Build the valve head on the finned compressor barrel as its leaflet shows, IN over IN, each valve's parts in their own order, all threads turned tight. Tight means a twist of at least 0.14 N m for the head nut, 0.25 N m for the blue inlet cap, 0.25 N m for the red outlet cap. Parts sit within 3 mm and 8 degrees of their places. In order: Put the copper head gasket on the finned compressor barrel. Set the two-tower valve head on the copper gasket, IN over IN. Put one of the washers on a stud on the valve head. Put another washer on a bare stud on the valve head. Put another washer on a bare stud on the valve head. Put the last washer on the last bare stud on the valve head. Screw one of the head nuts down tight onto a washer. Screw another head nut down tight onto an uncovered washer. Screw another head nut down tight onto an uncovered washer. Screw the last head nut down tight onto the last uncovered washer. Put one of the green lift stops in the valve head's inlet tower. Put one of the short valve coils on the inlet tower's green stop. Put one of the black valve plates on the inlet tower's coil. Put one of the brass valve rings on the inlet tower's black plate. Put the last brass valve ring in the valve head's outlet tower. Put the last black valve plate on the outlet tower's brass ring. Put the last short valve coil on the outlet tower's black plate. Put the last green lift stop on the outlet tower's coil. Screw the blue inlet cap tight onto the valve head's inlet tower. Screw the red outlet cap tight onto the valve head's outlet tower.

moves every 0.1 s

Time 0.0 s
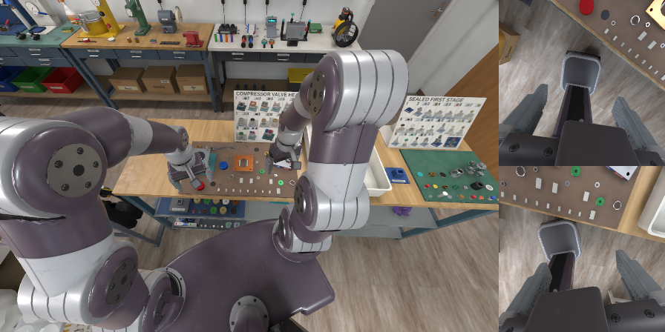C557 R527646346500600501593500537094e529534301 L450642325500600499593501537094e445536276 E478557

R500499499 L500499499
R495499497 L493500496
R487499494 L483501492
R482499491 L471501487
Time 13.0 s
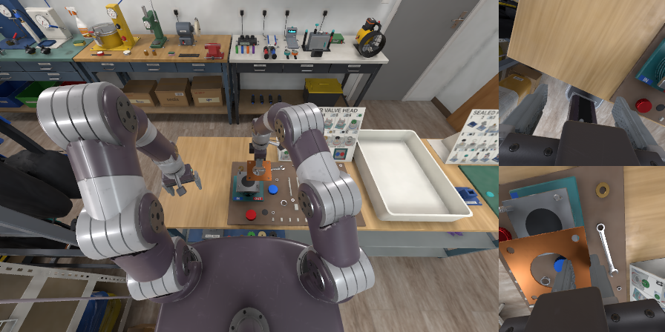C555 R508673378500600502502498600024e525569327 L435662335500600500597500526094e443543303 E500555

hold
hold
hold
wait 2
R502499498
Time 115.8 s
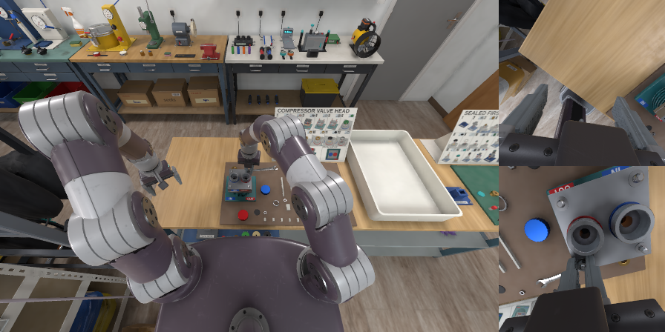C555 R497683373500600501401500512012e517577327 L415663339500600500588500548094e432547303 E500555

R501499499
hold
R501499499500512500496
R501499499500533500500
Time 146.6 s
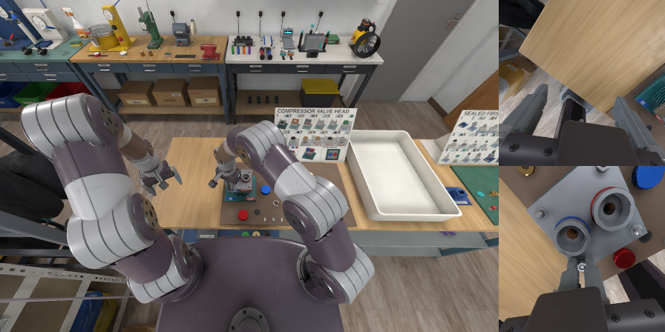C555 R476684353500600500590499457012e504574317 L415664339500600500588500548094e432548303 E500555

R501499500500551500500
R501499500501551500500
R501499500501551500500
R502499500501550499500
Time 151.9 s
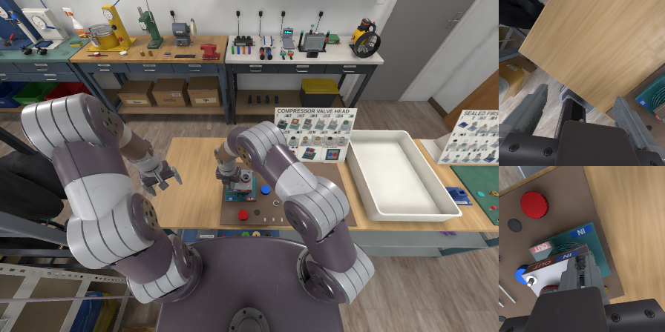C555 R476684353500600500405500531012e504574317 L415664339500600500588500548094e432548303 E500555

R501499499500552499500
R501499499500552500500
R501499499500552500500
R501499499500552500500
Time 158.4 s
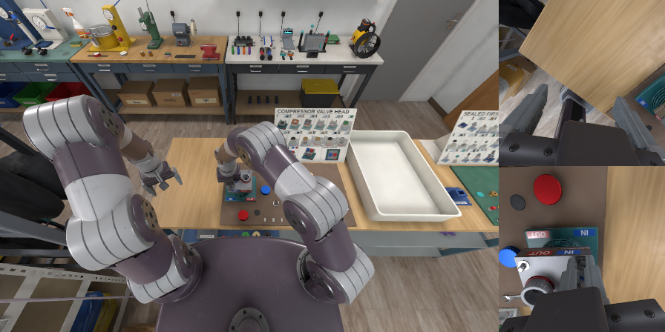C555 R476685353500600500401500487012e504574317 L415664339500600500588500548094e432548303 E500555

R501499499501504500496
R501499499501523500500
R501499499500542500500
R501499499500550499500
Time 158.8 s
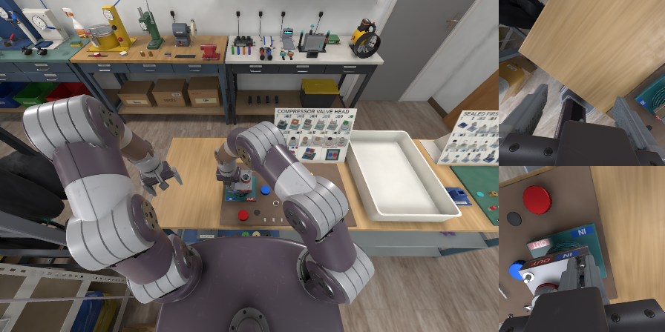C555 R476685353500600500401500511012e504574317 L415664339500600500588500548094e432548303 E500555

R501499499500553499500
R501499499500552500500
R501499499500552500500
R501499499500552500500
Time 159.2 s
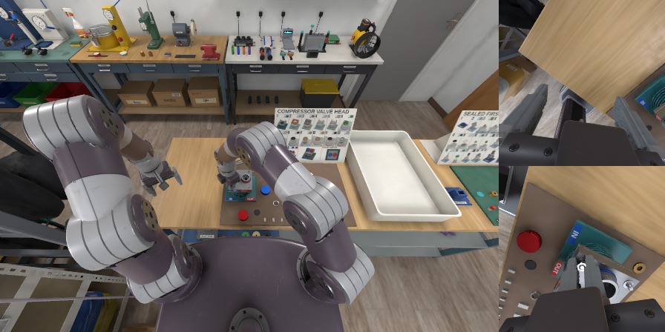C555 R476685353500600500447500585012e504574317 L415664339500600500588500548094e432548303 E500555

R501499499500552500500
R501499499500552499500
R501499499500553499500
R501499499500551500500
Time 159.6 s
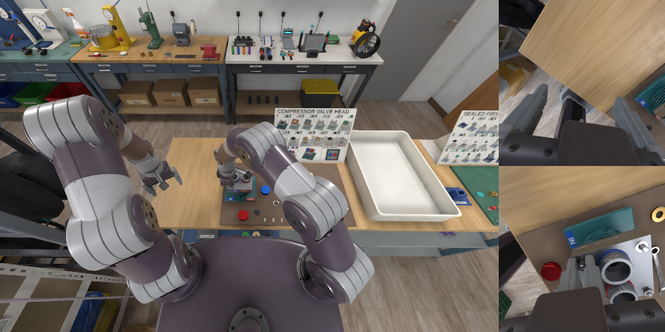C555 R476685353501600500525500597012e504574317 L415664339500600500588500548094e432548303 E500555

R501499500500551500500
R501499500500552500500
R501499500501553500500
R501499500501552499500
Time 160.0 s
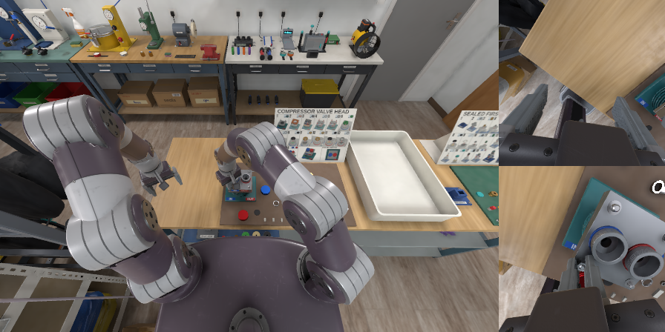C555 R476685353500600500587500550012e504575317 L415664339500600500588500548094e432548303 E500555

R501499500500553500500
R501499500500552500500
R501499500501552500500
R501499500501552499500
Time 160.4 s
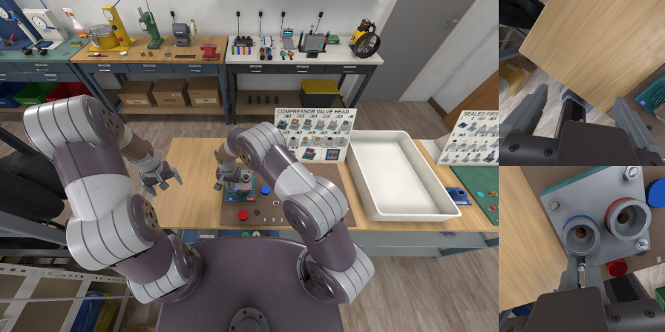C555 R476685353500600499596500471012e504575317 L415664339500600500588500548094e432548303 E500555

R501499500500551499500
R501499500501552500500
R501499500501553500500
R502499500501552500500
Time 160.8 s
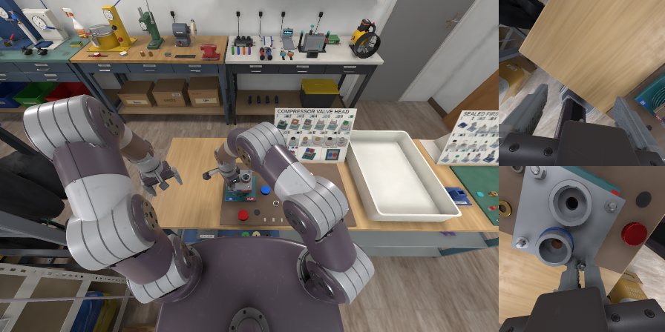C555 R476685353500600499545500411012e504575317 L415664339500600500588500548094e432548303 E500555

R502499500501552499500
R502499500500552499500
R502499499500548500500
R502499499501530500500
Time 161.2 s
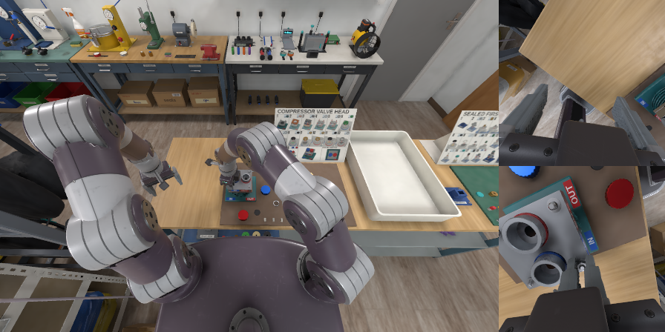C555 R476685353500600500478499403012e505575317 L415664339500600500588500548094e433548303 E500555

hold
hold
hold
R502499499500500500510
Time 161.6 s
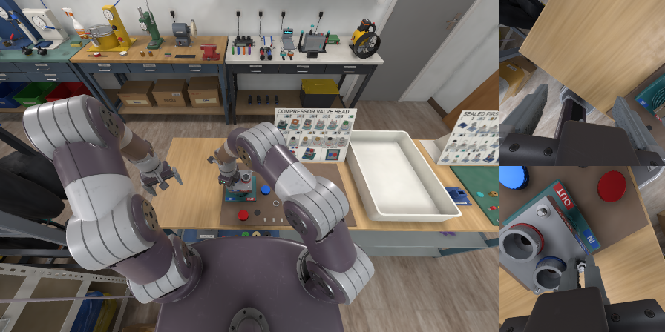C555 R476685353500600500461500408012e504574317 L415664339500600500588500548094e433548303 E500555

R502499499500500500506
R501499499
hold
R500499499500488500500
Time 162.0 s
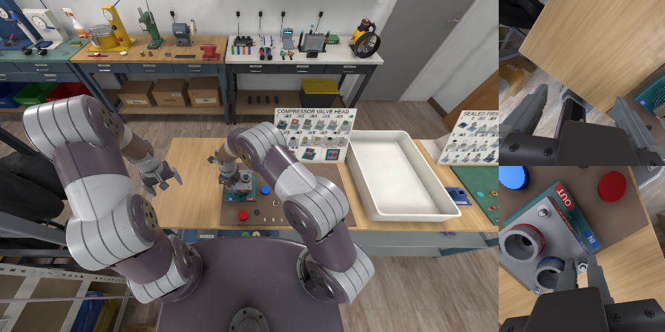C555 R476685353500600500461500408018e504574317 L415664339500600500588500548094e432548303 E500555

R501499499500466500500
R501499499500452500500
R501499499500449500500
R501499499500447501500
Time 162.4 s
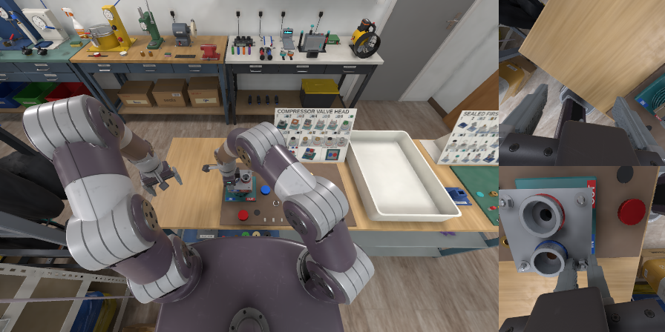C555 R476685353500600500514500401018e504575317 L415664339500600500588500548094e432548303 E500555

R501499499499448501500
R501500499499448500500
R501499499500448500500
R501499499500448501500
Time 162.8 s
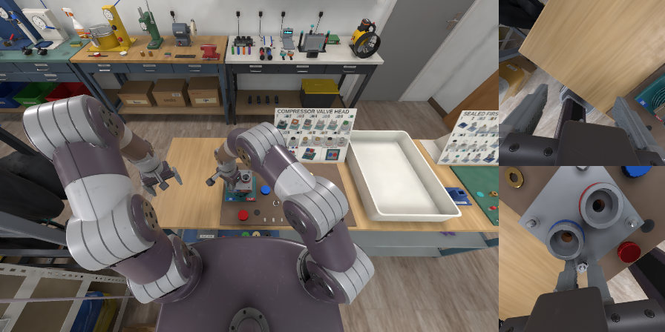C555 R476685353500600499581499442018e504575317 L415664339500600500588500548094e432548303 E500555

R501499499500449501500
R501499499500448500500
R501499499500448500500
R501499499500447501500
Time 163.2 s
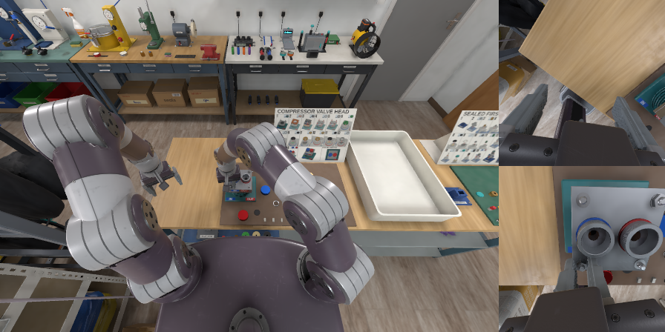C555 R476685353500600500598500518018e504575317 L415664339500600500588500548094e432548303 E500555

R501499499500448501500
R501499499500448500500
R501499499500448500500
R501499499500448500500
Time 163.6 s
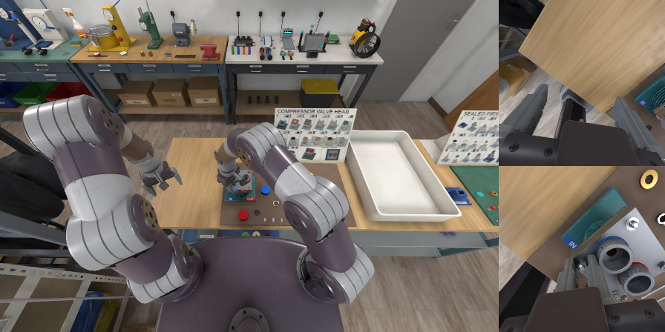C555 R476685353500600500555500583018e504575317 L415664339500600500588500548094e432548303 E500555

R501499499500447501500
R501499499500447501500
R501499499500449500500
R501499499500448500500
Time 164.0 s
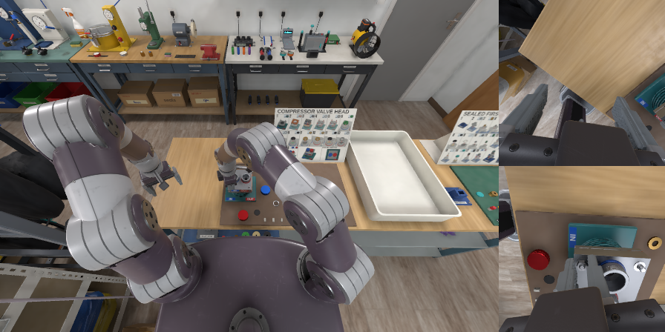C555 R476685353500600500477500597018e504575317 L415664339500600500588500548094e432548303 E500555

R501499499500448501500
R501500499500448501500
R501500499500448500500
R501499499500448500500
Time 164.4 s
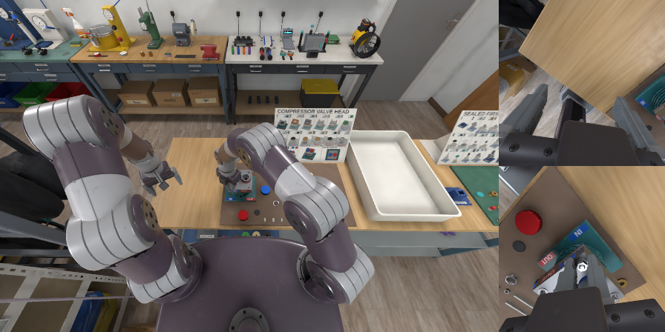C555 R476685353500600500414500551018e504575317 L415664339500600500588500548094e432548303 E500555

R501499499500448501500
R501499499500461501500
R501499499500481501500
hold
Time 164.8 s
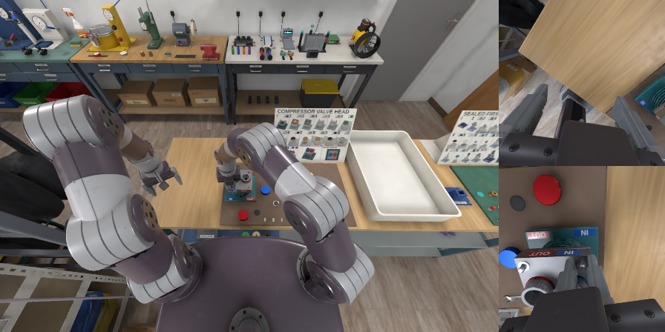C555 R476685353500600500401500487018e504575317 L415664339500600500588500548094e432548303 E500555

hold
R501499499501500500490
hold
hold
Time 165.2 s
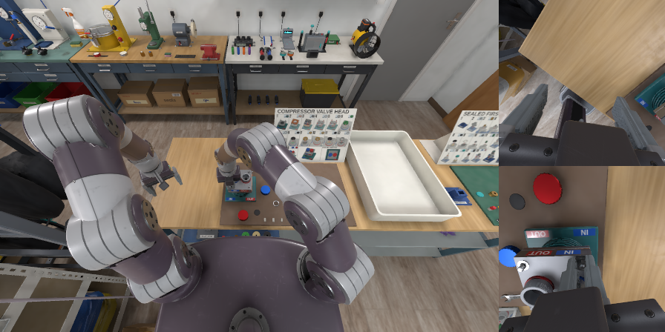C555 R475685353500600500401500487012e504575317 L415664339500600500588500548094e432548303 E500555

hold
R501499499500504500500
R501499499500523500500
R501499499500543500500
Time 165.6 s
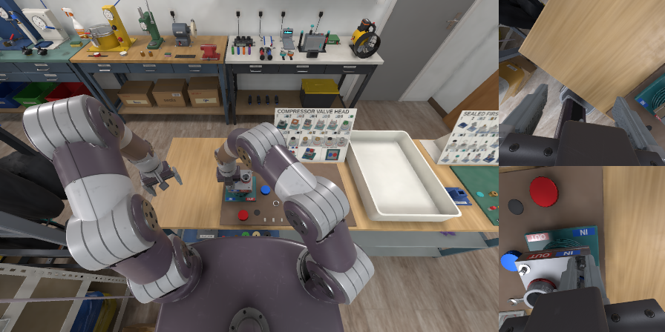C555 R476685353500600500400500494012e504575317 L415664339500600500588500548094e432548303 E500555

R501499499500551499500
R501499499500552499500
R501499499500551500500
R501499499500552500500
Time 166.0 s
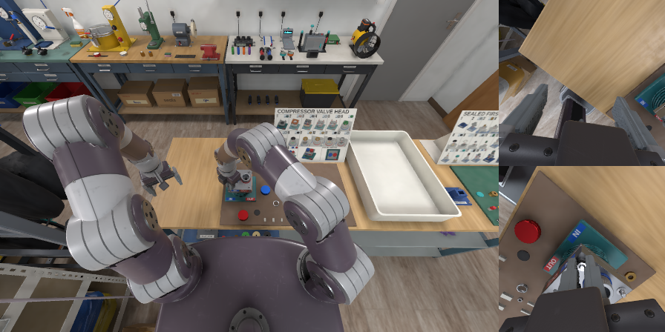C555 R476685353500600500431500573012e504575317 L415664339500600500588500548094e432548303 E500555

R501499499500552500500
R501499499500553500500
R501499499500553499500
R501499499500552499500
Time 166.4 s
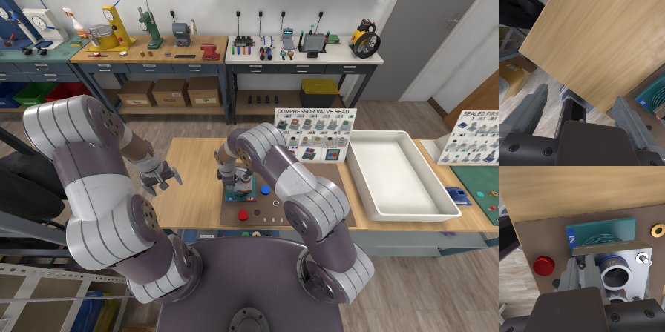C555 R476685353500600500495500600012e504575317 L415664339500600500588500548094e432548303 E500555

R501499499500552500500
R501499500500553500500
R501499500500552500500
R501499500501552500500
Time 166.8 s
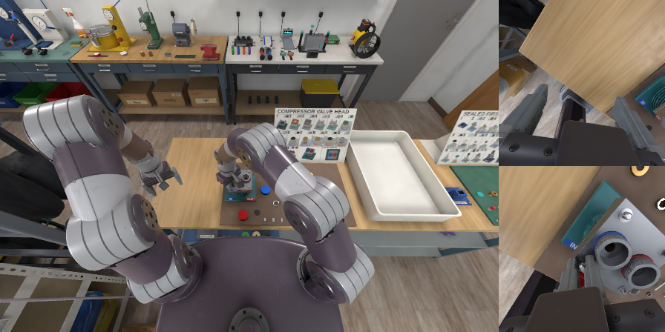C555 R476685353500600499576500566012e504575317 L415664339500600500588500548094e432548303 E500555

R501499500501552500500
R501499500500552500500
R501499500500552500500
R501499500501551499500
